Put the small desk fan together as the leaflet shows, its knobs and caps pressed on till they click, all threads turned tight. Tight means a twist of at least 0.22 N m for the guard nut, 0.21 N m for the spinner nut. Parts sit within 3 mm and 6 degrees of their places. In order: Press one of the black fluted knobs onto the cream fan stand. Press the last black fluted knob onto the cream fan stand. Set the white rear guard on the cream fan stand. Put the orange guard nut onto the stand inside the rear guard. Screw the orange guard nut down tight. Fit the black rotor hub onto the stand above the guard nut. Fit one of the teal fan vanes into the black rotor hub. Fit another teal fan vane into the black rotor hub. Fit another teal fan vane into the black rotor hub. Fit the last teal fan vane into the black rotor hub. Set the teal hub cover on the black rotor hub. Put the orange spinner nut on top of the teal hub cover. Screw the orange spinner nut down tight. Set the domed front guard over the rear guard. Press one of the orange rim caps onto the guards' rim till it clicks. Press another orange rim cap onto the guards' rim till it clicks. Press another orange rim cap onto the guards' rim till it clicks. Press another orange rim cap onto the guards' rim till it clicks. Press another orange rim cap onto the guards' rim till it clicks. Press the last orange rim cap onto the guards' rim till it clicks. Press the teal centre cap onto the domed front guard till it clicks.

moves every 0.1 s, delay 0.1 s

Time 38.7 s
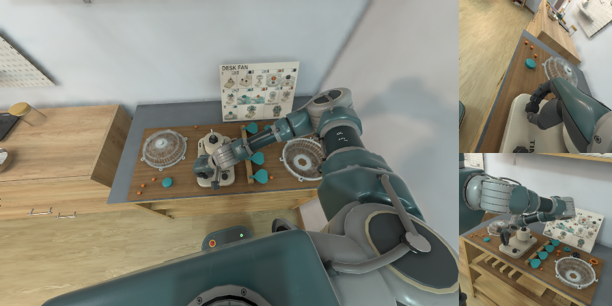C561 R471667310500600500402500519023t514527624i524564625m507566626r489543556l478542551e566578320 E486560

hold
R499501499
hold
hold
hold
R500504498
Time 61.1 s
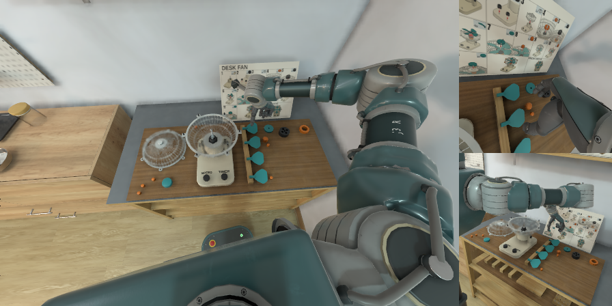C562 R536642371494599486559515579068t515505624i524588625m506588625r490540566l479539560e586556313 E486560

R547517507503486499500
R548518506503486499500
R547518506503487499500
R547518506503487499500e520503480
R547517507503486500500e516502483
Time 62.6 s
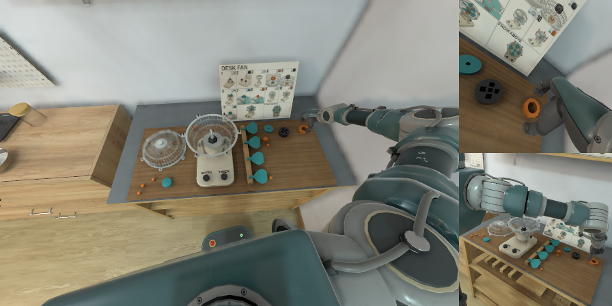C561 R602668384500600499497501600068t515505624i524588625m506588625r490540566l479539560e604570294 E486560

R509503499501496500500
hold
R498499498
hold
hold
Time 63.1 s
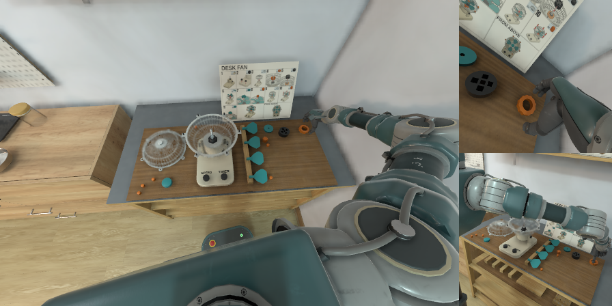C561 R605669385500600500493500600068t515505624i524588625m506588625r490540566l479539560e604573293 E486560

R498498498
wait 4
R498497498
hold
hold
hold
R497501503
R496505508
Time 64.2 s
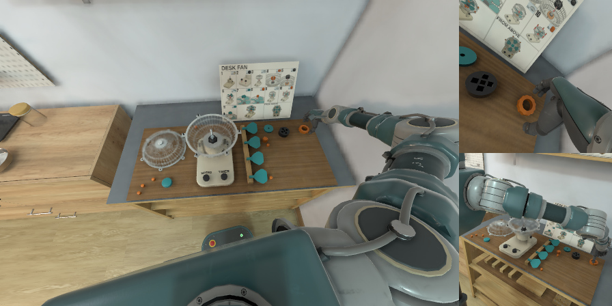C561 R605669386500600500493500600068t515505624i524588625m506588625r490540566l479539560e604573294 E486560

R496510507
R498514502
R499515499
R499513498
R498510498501499499500
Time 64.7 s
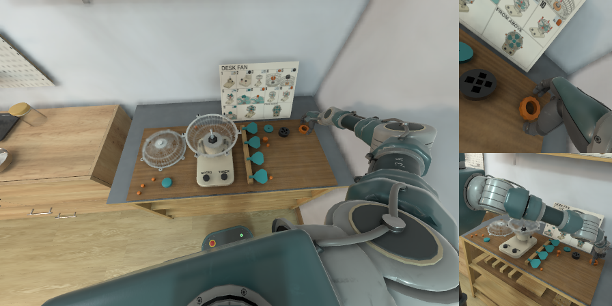C561 R605677388500600499493500600068t515505624i524588625m506588625r490540566l479539560e598581296 E486560

R498507498
R498504498
hold
hold
hold
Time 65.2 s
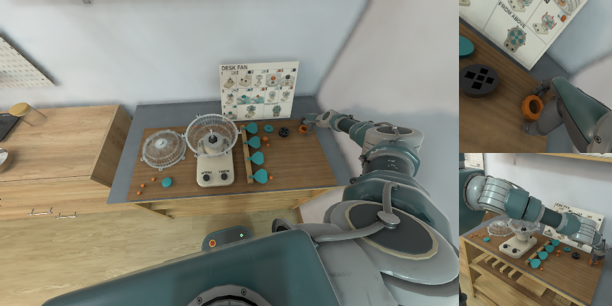C561 R605679388500600500493500600068t515505624i524588625m506588625r490540566l479539560e597584297 E486560

hold
R499498498t500506500i500495500m500495500
R499497497
Rt500506500m500495500
Rt500505500i500495500m500495500
Rt500505500i500495500m500495500
Ri500495500m500495500
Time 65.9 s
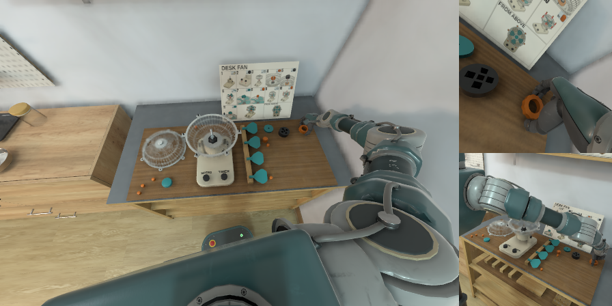C561 R605679388500600500493500600053t515513624i524581625m506581625r490540566l479539560e598583296 E486560

Rt500504500i500495500m500495500
Rt500504500i500495500m500495500
Rt500499500i499500500m500495500
Rt500503500i500498500m500499500
Rt501510499i499496499m500497499r500500498l500500498
Rt501518498i500492499m500495498r500500497
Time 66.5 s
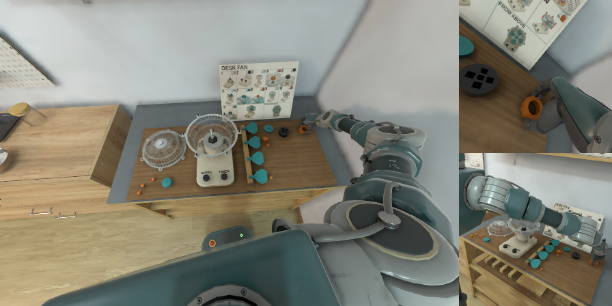C561 R605679388500600500493500600048t515514624i524577626m506576625r490540565l479539559e598583296 E486560

Rm500494498l500500497
R498497498t501517498i499491499m500492498r500500497
R498495498r500500497l501501498
R498492498l501501498
R492485497500498500500r500500497l501501498
